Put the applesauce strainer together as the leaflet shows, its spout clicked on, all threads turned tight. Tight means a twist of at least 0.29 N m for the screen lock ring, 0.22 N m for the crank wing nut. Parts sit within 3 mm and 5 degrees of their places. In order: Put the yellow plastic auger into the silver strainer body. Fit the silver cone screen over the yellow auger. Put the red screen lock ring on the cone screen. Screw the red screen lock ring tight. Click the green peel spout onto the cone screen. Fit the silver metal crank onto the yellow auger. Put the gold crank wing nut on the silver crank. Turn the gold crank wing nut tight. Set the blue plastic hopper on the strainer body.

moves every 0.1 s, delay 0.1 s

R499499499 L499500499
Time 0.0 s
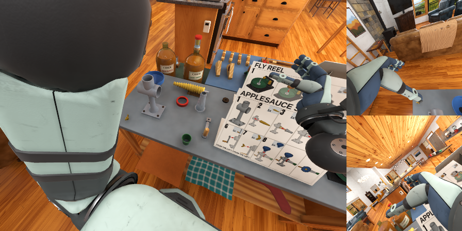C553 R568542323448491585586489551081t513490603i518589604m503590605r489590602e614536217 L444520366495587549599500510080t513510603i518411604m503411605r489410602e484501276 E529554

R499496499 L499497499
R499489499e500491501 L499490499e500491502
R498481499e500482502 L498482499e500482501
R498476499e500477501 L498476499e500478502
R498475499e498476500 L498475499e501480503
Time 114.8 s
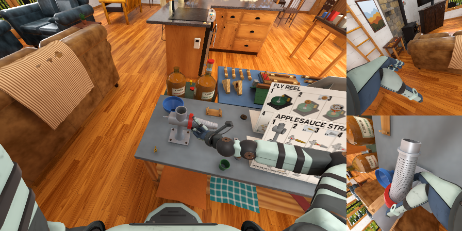C550 R522622347435482574505596528081t513490603i520588605m505589605r492534555e612584279 L388521322472587541583500556080t513510603i518411604m503411605r489410602e460501262 E500550

R499505502536500492500
R498505502537500492500e475544503
R497503500525501494500
hold
hold
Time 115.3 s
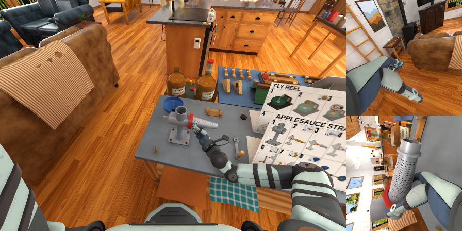C550 R523623348432453556516566574081t513490603i520588605m505589605r492534555e604603279 L388521322472587541583500556080t513510603i518411604m503411605r489410602e460501262 E500550

hold
hold
Rt499503501i500499500
R497499500t499507501i500496501m500496500
R496498501t500508501i500496500m500495500
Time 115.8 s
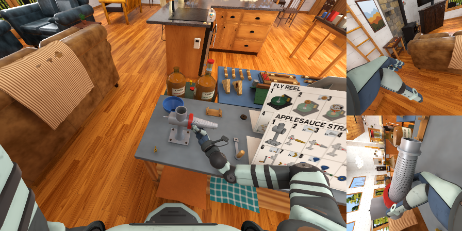C550 R522623348432453556516564575081t513491604i520586605m505589605r492534555e603604280 L388521322472587541583500556080t513510603i518411604m503411605r489410602e460501262 E500550

R496498500499500500500i500499499m500495500
R497498499497500501500t500499500i500505499m500495500
R498498499491500502500t500501501m501500500
R498498499484499504500t500516502i499497501m500494501r500500499
R499498498477499505500t501532500i499488502m500487500r500500497
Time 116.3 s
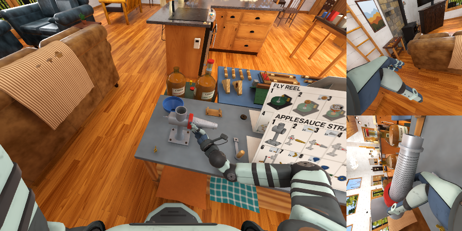C550 R521622349433455559515569570077t513494604i520584606m505583605r492534555e603602280 L388521322472587541583500556080t513510603i518411604m503411605r489410602e460501262 E500550

R499497498471500506500t502542496i499483503m500481499
R499497499470500506500i499484502m500481498r500500498
R500497500470500506500i499483502r500500498
R500497501471500506500r500500498
R499497501468500507500t504538496i498484502r500500498
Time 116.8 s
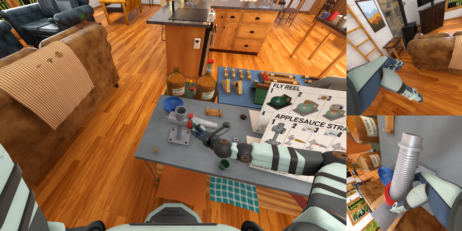C550 R521622348435484574504597524070t511499605i520582606m505582606r492534552e610585282 L388521322472587541583500556080t513510603i518411604m503411605r489410602e460501263 E500550

R500496501463500508500
R500496501460500508500t505539496r500500498e488473516
R500496502459501508500e487481516
R500497502458500508500 Le503501501
R500497502458500508500t506538496r500501498
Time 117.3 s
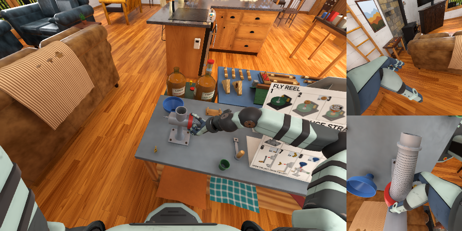C550 R521622348434526571490590458070t511499605i520582606m505582605r492534549e607570288 L388522322472587541583500556080t513510603i518411604m503411605r489410602e460501262 E500550

R500498502459500508500
R500499503460500509500
R501500502460500509500
R501501501460500508500r499501499
R500502501463500508500
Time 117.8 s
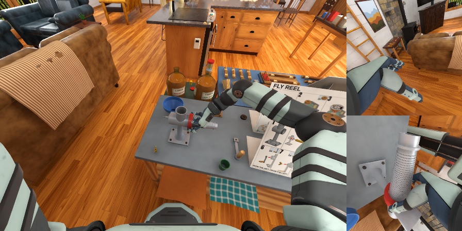C550 R521621349427557537481535408070t512499605i520582606m505582605r492535547e594565300 L388521322472587541583500556080t513510603i518411604m503411605r489410602e461501262 E500550

R499502501466501508500
R499500501476500505500
R499500499489500502500
hold
hold
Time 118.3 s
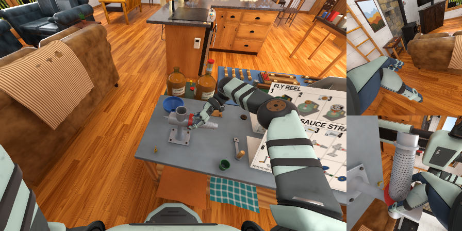C550 R522621349422561512479492402070t512499605i520582607m505582605r491536546e570563309 L388521322472587541583500556080t513510603i518411604m503411605r489410602e461501261 E500550

hold
R501500497t502520500i499492501m500490500
R502500497t500499500i500499500m500499500
R503499496506500499500i500501500m500501500
R504499495513500497500
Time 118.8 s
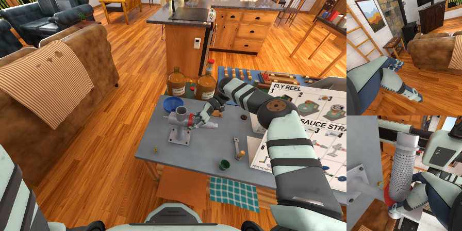C550 R522621349422562512479493402073t511496604i520582606m505582605r491536546e571563309 L388521322472587541583500556080t513510603i518411604m503411605r489410602e461501261 E500550

R504500494520500496500t500501501i500501500m500501500e542503485
R502500494526500494500t500500501m500501500e551507478
R501499495530500494500t500498500m500505500
R500499495534500493500m500504500
R499501495541500491500t500497499i500502499m500504500r500499502
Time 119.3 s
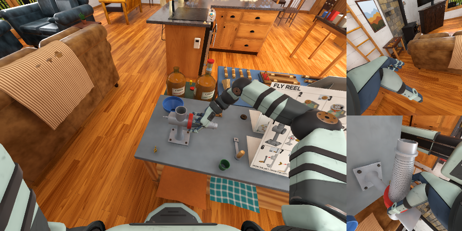C550 R523621348427558535481532407077t512495605i520584606m505585605r491536546e591565301 L388521322472587541583500556080t513510603i518411604m503411605r489410602e461501262 E500550

R498503496546500490500t500497499i500504499m500503500r500499504
R499505496550500489500r500499504
R499505496551500489500t501498500i500505499r501499505
R499504496547500490500t501498500r501499505
R499505497542500491500
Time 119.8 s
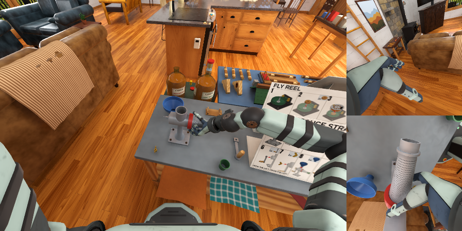C550 R522621348434516574494596473081t512490603i520587605m505590605r492534552e608570287 L388521322472587541583500556080t513510603i518411604m503411605r489410602e461501262 E500550

R500505498538501492500i500501500r500500502e508535483
R500505499534501492500e504539485
R501505499530501493500
R501505499529500493500
R500505501532500492500
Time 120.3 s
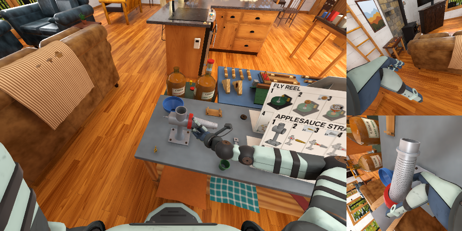C550 R522622347435477572507593536081t513489603i520589604m505590605r492534555e612586279 L388521322472587541583500556080t513510603i518411604m503411605r489410602e461501262 E500550

R498505503536500492500
R498504502534500493500
R498502500521500495500
Re494510499
hold
